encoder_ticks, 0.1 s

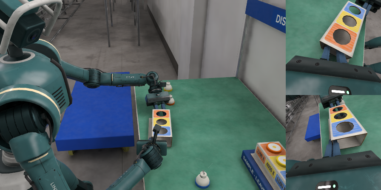R joints 12 23 -25 103 -104 57 -53, 452 -29 26, 28 87 -40, 95 -31 0, 2. L joints 47 29 -42 62 -81 78 -80, 552 132 18, -1 -80 -60, -100 1 1, 20. Torso joints 408. Base. Camera 207 -822 704, 22 84 -49, 96 -27 -2
2187,2312,1769,3223,866,2693,1444,2,2583,2379,1575,2751,1128,2935,1140,20,408,0,0,2048

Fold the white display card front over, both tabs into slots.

2181,2310,1773,3218,877,2684,1423,20,2584,2384,1571,2761,1124,2935,1152,20,407,0,0,2048
